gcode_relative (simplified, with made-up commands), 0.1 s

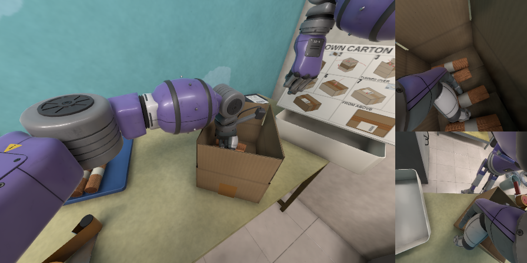R 554 -389 252, 50 -14 -85, -80 31 -52, 11, tips 16 28 124, 16 64 125, 6 43 74, -10 40 66. L 467 -183 38, -50 4 -86, -81 31 49, 26, tips 15 -17 124, 15 -73 125, 6 -43 70, -10 -40 63. Base. Camera 191 -16 393, 78 -15 -60, -19 -98 0

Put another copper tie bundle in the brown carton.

T1 G91 G1 X0.0 Y0.0 Z0.0 A0.0 B0.0 C0.0 S15.0
T2 G91 G1 X0.0 Y0.0 Z0.0 A0.0 B0.0 C0.0 S27.5
T2 M100 (ring) 0.0 -0.2 1.1
